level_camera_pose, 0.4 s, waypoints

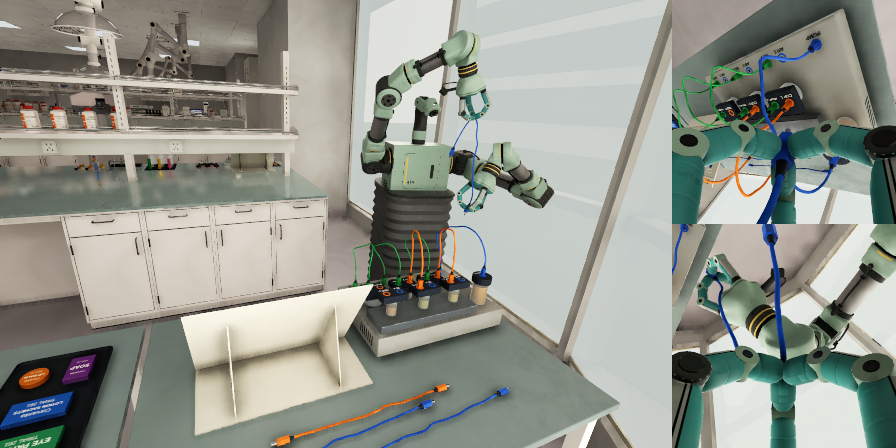R 485 13 1200, 37 91 18, 82 -42 39, 0, tips 0 -9 133, 6 4 133, -6 3 133. L 489 331 1150, -48 86 -19, 77 52 38, 8, tips 0 12 131, 9 -6 132, -11 -7 132. Base. Camera 658, 1 33 94, 100 -4 0
R621503550537591518582458539000t500500500i500500500m500500500 L622583537452586481577552538008t500500500i500500500m500500500 B500500500

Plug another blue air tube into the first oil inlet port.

R621503550538591518582458539013t500517486i479487478m522488478 L622583538452586481577552538000t500488489i478509482m523508481 B504466557
